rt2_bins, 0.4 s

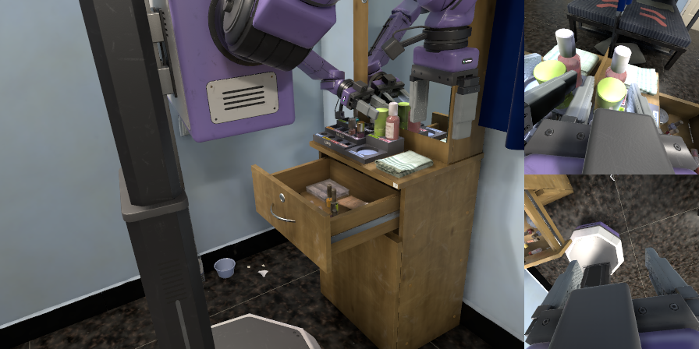R 366 -214 919, 0 0 -100, 0 -100 0, 94. L 587 286 776, 30 -89 -34, -95 -32 0, 50. Base. Camera -116 -764 1159, 26 87 -41, 94 -33 -9

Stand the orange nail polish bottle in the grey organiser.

0 128 128 128 128 128 128 0 109 130 177 141 132 130 180 128 128 128
